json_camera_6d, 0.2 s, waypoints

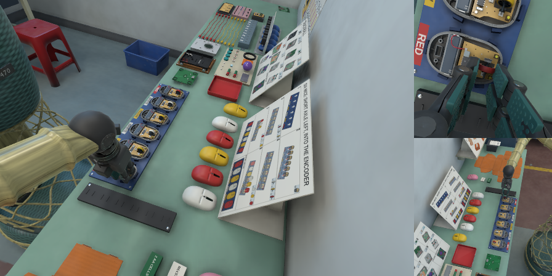R -246 99 649, -7 48 87, 95 29 -9, 22. Camera 632, 13 -65 -75
{"arm": {"position": [-0.246, 0.099, 0.649], "rotation": [0.295, -0.827, 0.478, 0.953, 0.290, -0.086], "gripper": 0.022}}

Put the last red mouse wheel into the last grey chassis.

{"arm": {"position": [-0.246, 0.103, 0.653], "rotation": [0.295, -0.827, 0.478, 0.953, 0.289, -0.087], "gripper": 0.010}}
